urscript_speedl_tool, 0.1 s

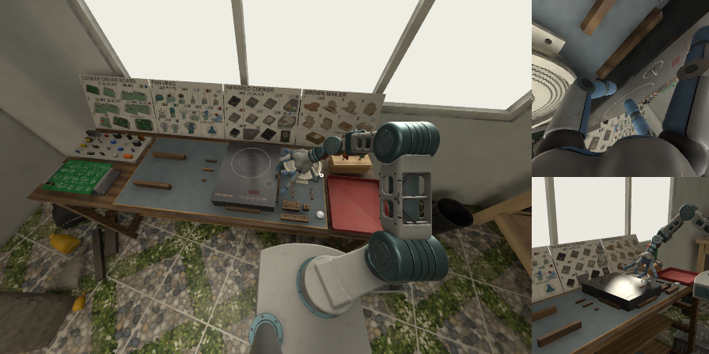R 77 669 506, -72 69 8, -69 -72 8, 27, tips 0 -23 158, 125 0 138, 0 23 158, -124 0 139. Base. Head 3 55. Camera 762, 0 82 57, 100 0 0

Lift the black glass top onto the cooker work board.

speedl(in_tool([0.000, 0.000, 0.000, 0.00, 0.00, 0.00]), a=5)
rq_move(212)
set_thumb([0.000, 0.000, 0.000])
set_index([0.000, 0.000, 0.000])
set_middle([0.000, 0.000, 0.000])
set_ring([0.000, 0.000, 0.000])
set_base([0.000, 0.000, 0.00])
set_head([0.00, 0.00])
